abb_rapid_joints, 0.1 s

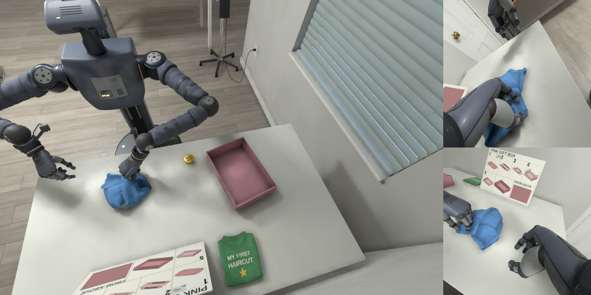R joints 52 78 -53 134 66 -53 62, 445 -204 869, -1 42 -91, 100 8 3, 15, tips 14 26 124, 15 68 125, 7 44 74, -10 40 66, -21 39 59. L joints 80 39 -89 110 80 -49 1, 474 21 797, 1 -2 -100, -32 95 -2, 11, tips 15 -29 125, 15 -65 126, 6 -44 74, -10 -40 66, -21 -39 59. Torso joints 554. Base. Camera 955 269 1677, -50 18 -85, 27 96 5
T_ROB_R: MoveAbsJ [51.7,78.1,-52.8,134.1,66.5,-52.7,62.0], vmax, fine, tool0;
T_ROB_R: g_MoveTo 15.3;
T_ROB_R: Set_thumb [14.5,25.6,124.5];
T_ROB_R: Set_index [15.1,67.8,125.4];
T_ROB_R: Set_middle [6.6,44.1,74.5];
T_ROB_R: Set_ring [-9.7,39.9,66.1];
T_ROB_R: Set_little [-21.2,39.3,59.4];
T_ROB_L: MoveAbsJ [79.6,38.6,-89.2,110.1,79.6,-49.1,0.6], vmax, fine, tool0;
T_ROB_L: g_MoveTo 10.6;
T_ROB_L: Set_thumb [14.7,-28.5,124.6];
T_ROB_L: Set_index [15.3,-64.7,125.7];
T_ROB_L: Set_middle [6.5,-43.6,74.5];
T_ROB_L: Set_ring [-9.7,-40.2,66.2];
T_ROB_L: Set_little [-21.4,-39.4,59.5];
Set_torso [554.3];
Set_base [0.0,0.0,0.0];

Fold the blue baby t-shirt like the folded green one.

T_ROB_R: MoveAbsJ [51.7,78.0,-52.8,134.0,66.5,-52.7,61.9], vmax, fine, tool0;
T_ROB_R: Set_thumb [14.6,25.4,124.5];
T_ROB_R: Set_index [15.0,67.2,125.4];
T_ROB_R: Set_middle [6.6,44.0,74.5];
T_ROB_R: Set_ring [-9.7,39.9,66.2];
T_ROB_R: Set_little [-21.1,39.3,59.5];
T_ROB_L: MoveAbsJ [79.1,38.7,-89.5,109.9,79.5,-48.7,0.4], vmax, fine, tool0;
T_ROB_L: g_MoveTo 2.2;
T_ROB_L: Set_thumb [14.6,-34.3,124.6];
T_ROB_L: Set_index [15.3,-58.7,125.7];
T_ROB_L: Set_middle [6.4,-43.6,74.5];
T_ROB_L: Set_ring [-9.8,-40.8,65.6];
T_ROB_L: Set_little [-21.0,-39.5,58.9];
